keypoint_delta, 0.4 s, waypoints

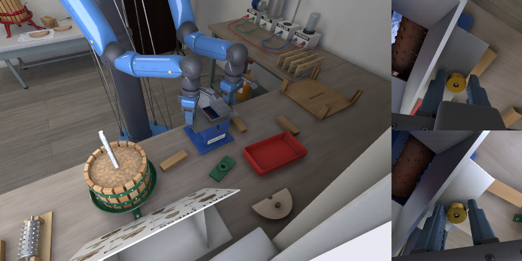R -8 565 587, -1 100 0, -21 0 -98, 34. L 152 565 679, 0 100 0, 67 0 74, 34. Base. Camera 718, 2 74 68, 100 -2 0

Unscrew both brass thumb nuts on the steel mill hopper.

R499500501493500466508500532 L500501501477499473523499524 B500499500
